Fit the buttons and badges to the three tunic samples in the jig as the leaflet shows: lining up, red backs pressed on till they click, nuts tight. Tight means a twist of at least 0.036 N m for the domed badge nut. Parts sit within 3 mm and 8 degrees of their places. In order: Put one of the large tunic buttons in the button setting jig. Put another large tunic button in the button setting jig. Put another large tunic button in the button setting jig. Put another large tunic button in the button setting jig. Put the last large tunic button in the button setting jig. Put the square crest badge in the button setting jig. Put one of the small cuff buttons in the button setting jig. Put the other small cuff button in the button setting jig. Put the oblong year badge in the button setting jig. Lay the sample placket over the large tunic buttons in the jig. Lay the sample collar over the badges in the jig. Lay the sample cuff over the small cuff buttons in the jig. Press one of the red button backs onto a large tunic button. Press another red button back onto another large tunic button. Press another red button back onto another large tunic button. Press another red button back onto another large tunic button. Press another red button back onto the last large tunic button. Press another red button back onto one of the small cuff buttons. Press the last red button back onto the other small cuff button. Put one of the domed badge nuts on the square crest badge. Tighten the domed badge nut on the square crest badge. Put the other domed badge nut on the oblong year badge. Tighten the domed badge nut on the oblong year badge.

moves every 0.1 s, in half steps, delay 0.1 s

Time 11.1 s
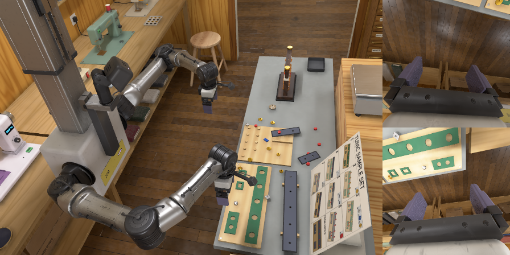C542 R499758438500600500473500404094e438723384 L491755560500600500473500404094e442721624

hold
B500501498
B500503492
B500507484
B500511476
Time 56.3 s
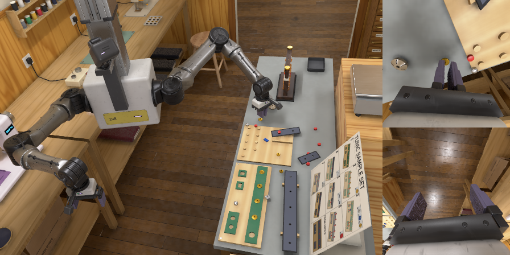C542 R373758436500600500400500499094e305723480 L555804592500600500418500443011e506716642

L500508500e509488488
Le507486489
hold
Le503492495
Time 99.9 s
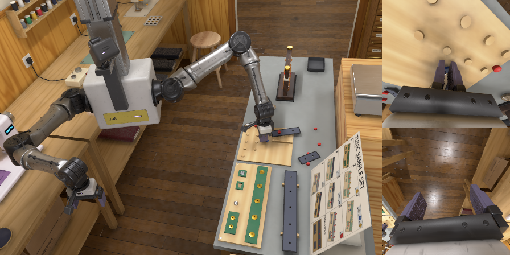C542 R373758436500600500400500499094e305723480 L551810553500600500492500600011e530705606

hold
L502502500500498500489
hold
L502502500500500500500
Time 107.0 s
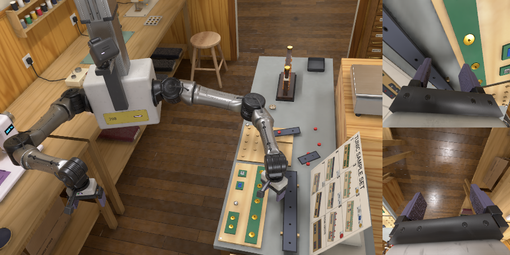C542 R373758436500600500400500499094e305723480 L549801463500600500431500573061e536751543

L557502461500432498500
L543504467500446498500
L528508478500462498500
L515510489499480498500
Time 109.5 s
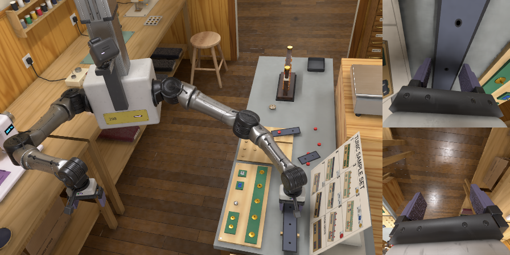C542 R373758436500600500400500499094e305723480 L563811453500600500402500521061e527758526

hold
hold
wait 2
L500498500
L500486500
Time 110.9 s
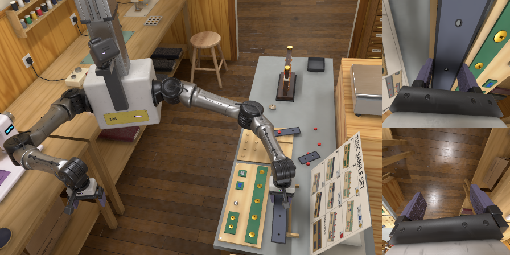C542 R373758436500600500400500499094e305723480 L551801457501600500403501523053e534753537

L413506528500504502500
L441512521501502502500
L469516511
L487516503
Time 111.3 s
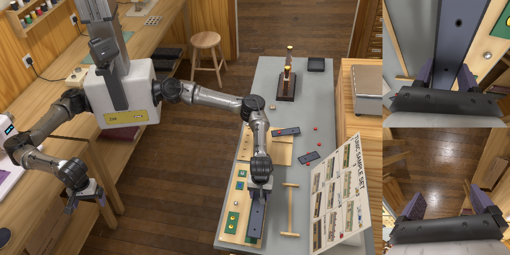C542 R373758436500600500400500499094e305723480 L533802463500600500403500526053e537752544

L496516499
L500514500
L500510500
L500506500
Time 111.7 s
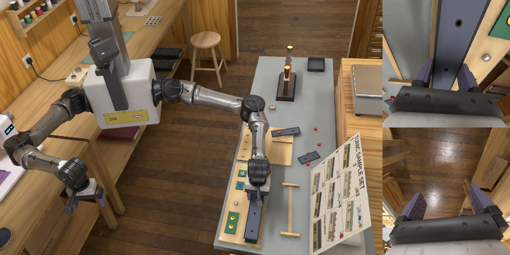C542 R373758436500600500400500499094e305723480 L531805463500600500403500526053e537753544

hold
hold
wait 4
L498500500
L498502500
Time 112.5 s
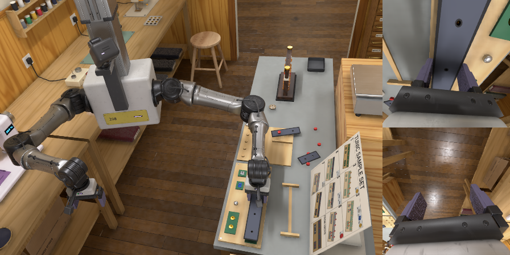C542 R373758436500600500400500499094e305723480 L531806463500600500403500526053e537753544

L498508500
L500514500
L500518500
L500516500
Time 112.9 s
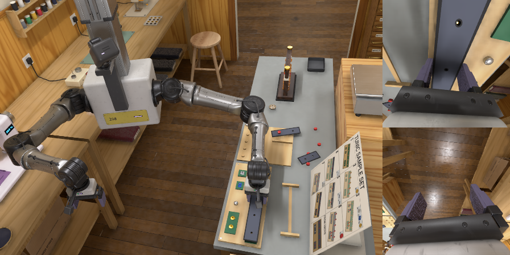C542 R373758436500600500400500499094e305723480 L531808463500600500403500526053e536754544

L500514500
L500510500
L500506500
hold
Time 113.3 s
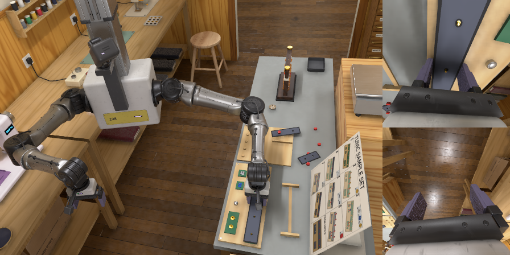C542 R373758436500600500400500499094e305723480 L531811463500600500403500526053e536755544

L501504502
hold
hold
hold
L501502504
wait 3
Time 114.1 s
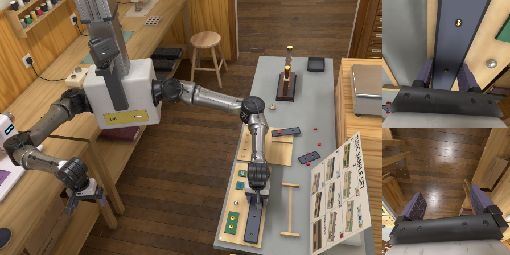C542 R373758436500600500400500499094e305723480 L531811463500600500403500526053e536755544

L500504502
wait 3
L498504501
L496502501
L496502499
L497502497
L499502496
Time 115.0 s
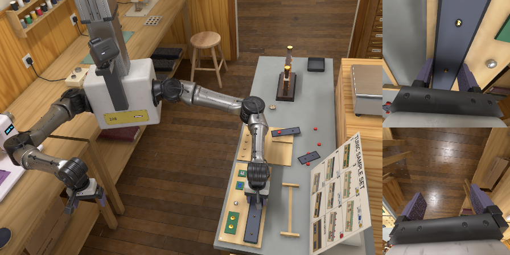C542 R373758436500600500400500499094e305723480 L531811463500600500403500526053e536755544

L503502497
L504502499
L504502501
L503502503
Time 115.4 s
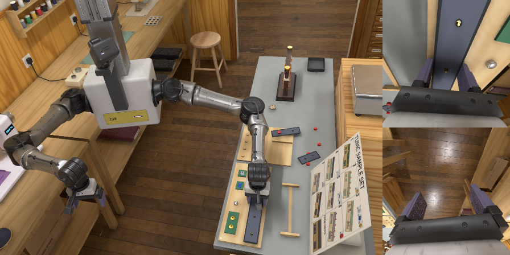C542 R373758436500600500400500499094e305723480 L531811463500600500403500526053e536755544

L503502505
L499502506
hold
L496502501
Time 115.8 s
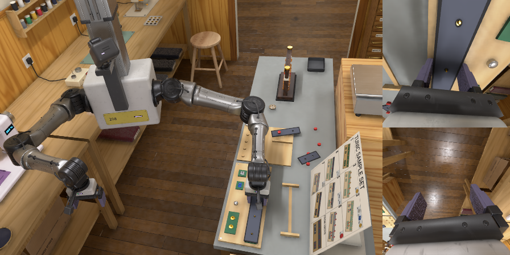C542 R373758436500600500400500499094e305723480 L531811463500600500403500526053e536755544

L494502499
L496502499
L499504498500502500500
L500504498
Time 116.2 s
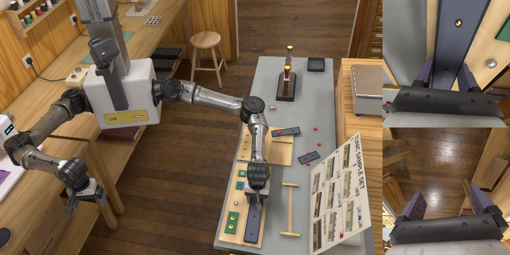C542 R373758436500600500400500499094e305723480 L531811463500600500403500526053e536755544

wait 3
L500500500
L500496500
L500488500
L500482498
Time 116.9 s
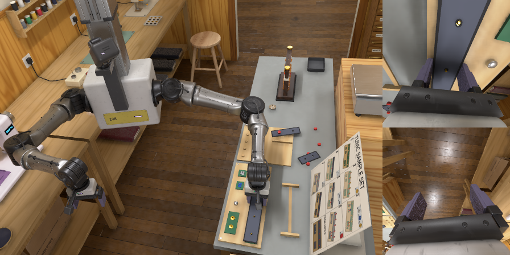C542 R373758436500600500400500499094e305723480 L531811463500600500404500526053e536755544

L500484498
L500488500
hold
L500496500
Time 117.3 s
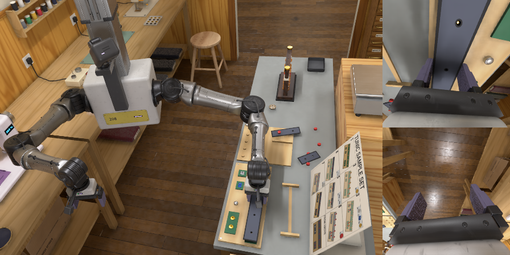C542 R373758436500600500400500499094e305723480 L531808463500600500404500526053e536754544

hold
hold
hold
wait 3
L498502500500498500500
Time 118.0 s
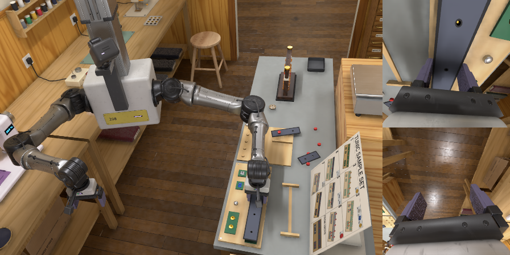C542 R373758436500600500400500499094e305723480 L531807463500600500404500526053e536754544

L498508500
L500512500
L500514502
L500514502
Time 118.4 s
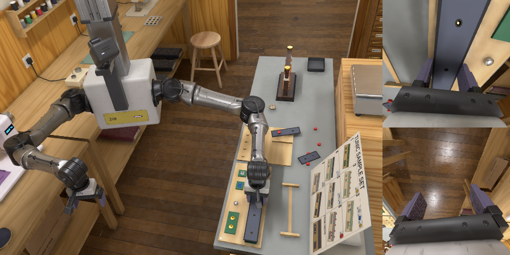C542 R373758436500600500400500499094e305723480 L531809463500600500403500526053e536754544

L500514500
L500512500
L500514502
L500514502
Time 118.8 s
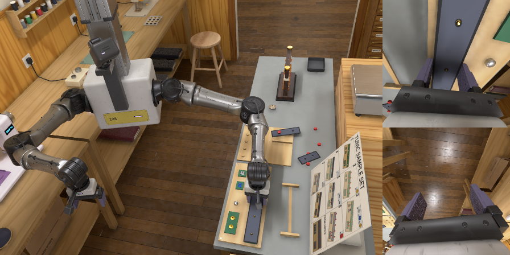C542 R373758436500600500400500499094e305723480 L531810463500600501403500526053e536755544

hold
hold
L499508504
L499504504
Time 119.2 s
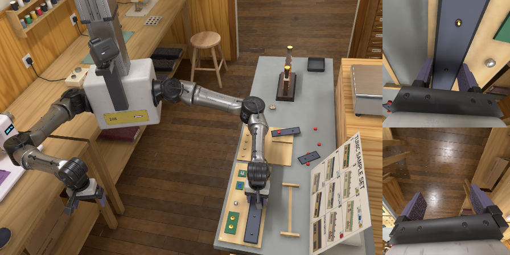C542 R373758436500600500400500499094e305723480 L531810463500600500403500526053e536755544

L499502504
hold
L500506502
L500510502
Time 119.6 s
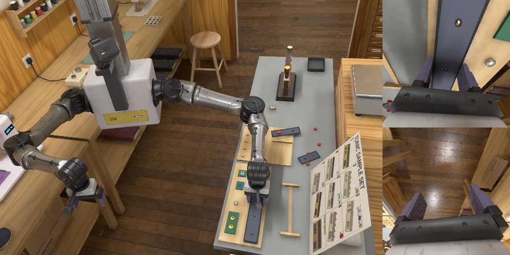C542 R373758436500600500400500499094e305723480 L531810463500600500403500526053e536754544

L500512502
L500514502
hold
hold
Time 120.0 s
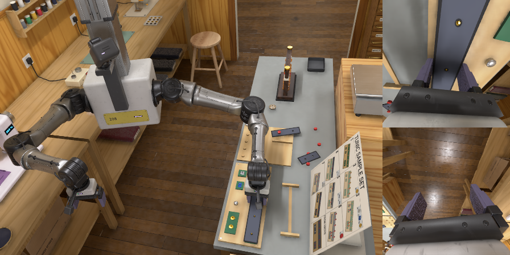C542 R373758436500600500400500499094e305723480 L531810463500600500403500526053e536754544

hold
L497508503
L495504503
L496502501
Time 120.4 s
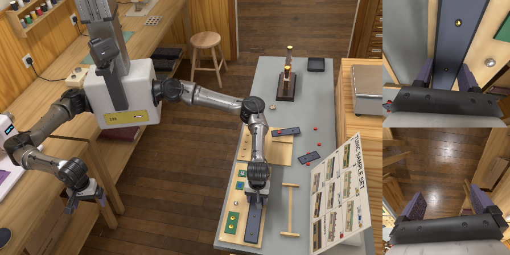C542 R373758436500600500400500499094e305723480 L531810463500600500403500526053e536754544

L497502497
L499502496
L501502496
L502502499
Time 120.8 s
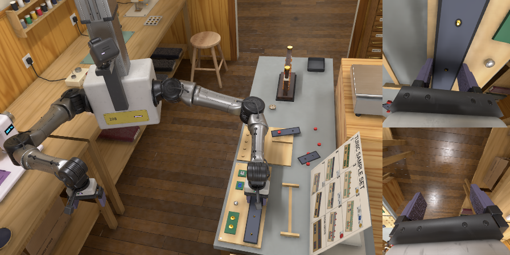C542 R373758436500600500400500499094e305723480 L530810463500600500403500526053e536755544

L504502501
L505502503
L503502505
hold
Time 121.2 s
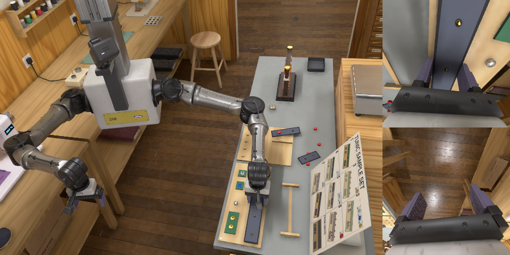C542 R373758436500600500400500499094e305723480 L531810463500600500403500526053e536755544

L497502503
L495500503
L496502501
L499504498
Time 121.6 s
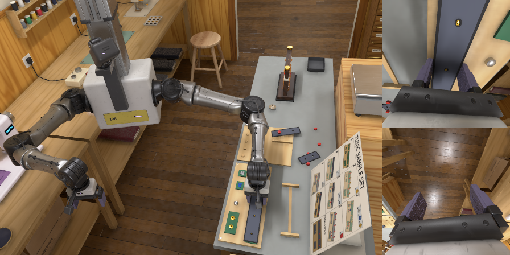C542 R373758436500600500400500499094e305723480 L530810464500600500403500525053e536754545

L500508498
L500508500
L500508500
hold
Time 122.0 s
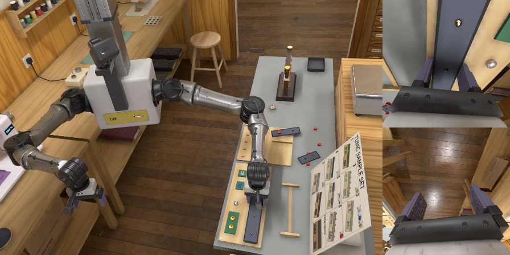C542 R373758436500600500400500499094e305723480 L531811463500600499403500526053e536755545

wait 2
L500500500
L500496500
L500488500
L500484500
